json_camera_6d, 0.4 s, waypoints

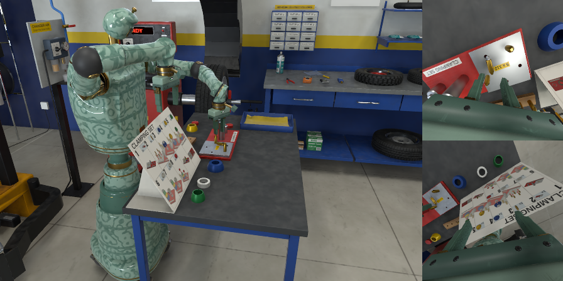R -169 -138 1230, 0 91 41, -48 36 -80, 95. L 40 -49 1585, 1 91 42, -72 30 -63, 35. Base. Camera 723, -1 -91 -41
{"right": {"position": [-0.169, -0.138, 1.230], "rotation": [0.879, 0.194, -0.435, -0.476, 0.364, -0.801], "gripper": 0.095}, "left": {"position": [0.040, -0.049, 1.585], "rotation": [0.696, 0.293, -0.655, -0.718, 0.297, -0.629], "gripper": 0.035}, "base": [0.000, 0.000, 0.000]}

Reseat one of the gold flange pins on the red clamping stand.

{"right": {"position": [-0.169, -0.138, 1.230], "rotation": [0.879, 0.194, -0.435, -0.476, 0.364, -0.801], "gripper": 0.095}, "left": {"position": [0.045, -0.039, 1.591], "rotation": [0.876, 0.190, -0.444, -0.482, 0.368, -0.795], "gripper": 0.029}, "base": [0.000, 0.000, 0.000]}
